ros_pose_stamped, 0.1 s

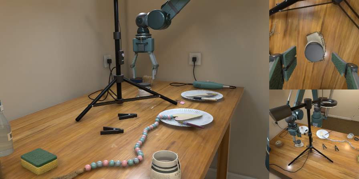R 794 -32 127, -1 0 -100, 98 18 -1, 105. Camera 168 1242 376, 46 -86 -23, -88 -47 -2
pose: {position: {x: 0.7938, y: -0.0321, z: 0.1267}, orientation: {x: -0.642, y: -0.767, z: 0.003, w: 0.002}}
gripper: {position: 0.1045}

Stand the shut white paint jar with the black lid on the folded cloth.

pose: {position: {x: 0.7939, y: -0.0322, z: 0.1541}, orientation: {x: -0.642, y: -0.767, z: 0.002, w: 0.000}}
